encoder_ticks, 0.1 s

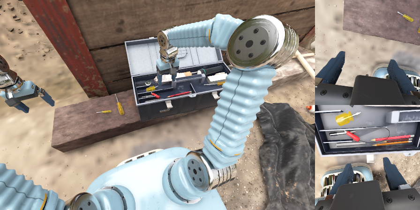R joints 2 19 7 102 -25 63 16, 496 -240 486, -1 0 -100, 2 -100 0, 66. L joints 5 24 -6 86 -19 67 -4, 539 357 488, 0 0 -100, 0 -100 0, 94. Torso joints 94. Camera 40 -24 986, 53 -19 -82, -34 -94 0
2069,2266,2123,3213,1760,2764,2229,66,2110,2326,1979,3027,1834,2808,2004,94,94

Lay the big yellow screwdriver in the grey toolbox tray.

2007,2337,2135,3161,1750,2769,2304,66,2110,2326,1979,3027,1835,2808,2004,94,94
